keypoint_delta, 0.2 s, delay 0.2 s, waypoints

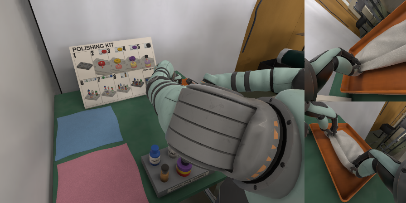R 202 504 685, -40 91 10, 59 18 79, 0, tips 14 37 102, 18 49 105, 3 48 104. L 134 502 835, 6 98 19, -64 19 -75, 0, tips 13 -38 102, 20 -47 105, 4 -48 104. Base. Camera 532, 0 58 82, 100 0 0

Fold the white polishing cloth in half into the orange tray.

R500501499499500501499500502t500510496i499487494m500496498 L500502500497500500498500500t502487494i497512495m500504498 B500500500
